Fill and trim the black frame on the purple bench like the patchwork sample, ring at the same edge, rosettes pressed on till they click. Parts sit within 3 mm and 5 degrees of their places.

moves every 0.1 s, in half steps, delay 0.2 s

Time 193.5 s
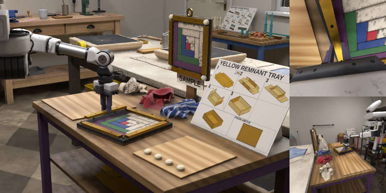C517 R458656703500600500572500431023e370582712

R496508503
R497508501
R500506500501500498500
R500506500
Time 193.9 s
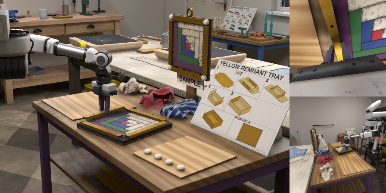C517 R456657705500600501572501431023e368582712

R500506500
R500508500
R500508500
R500508500
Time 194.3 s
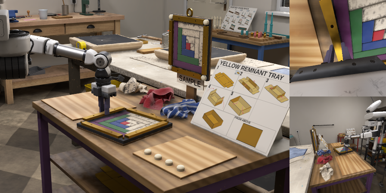C517 R456659705500600501572500431023e368583711

R500506500
R500504500
hold
hold
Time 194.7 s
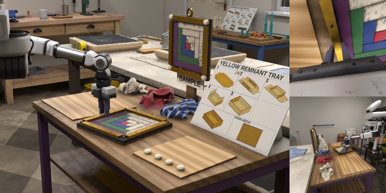C517 R456660705500600501572500431023e368584712

R500502500500500500510
R500502500500500500507
hold
hold
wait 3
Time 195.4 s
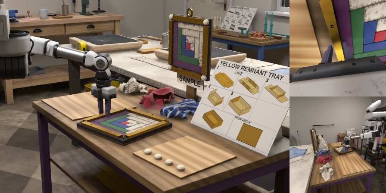C517 R456661705500600501572500431033e368584712

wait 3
R500492500
R501482498
R505470491e507490499
R513458480500500500503e511488501
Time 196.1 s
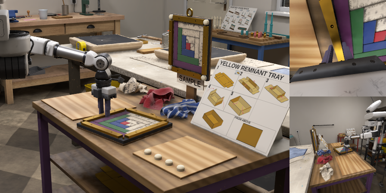C517 R456660705500600501572500431030e368583712

R527454458
R539458439
R551468423
R555474414500498500500
